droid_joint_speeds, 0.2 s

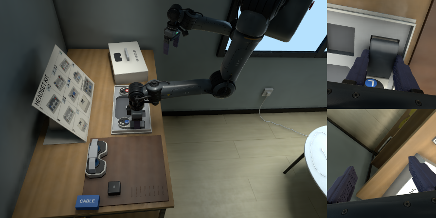R joints 19 -7 -37 86 21 -107 17, 463 11 200, 0 0 -100, 0 100 0, 94. L joints 0 -1 34 85 5 -85 0, 354 466 35, 0 0 -100, -63 78 0, 44. Torso joints 586. Base. Camera -76 994 882, 33 -60 -73, -83 -55 8

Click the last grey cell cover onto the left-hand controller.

[0.01, -0.01, 0.00, -0.01, 0.00, 0.01, 0.00, 0.00, 0.01, 0.01, 0.00, 0.05, 0.00, -0.05, 0.00, 0.63, 0.002, 0.000, 0.000, 0.00]
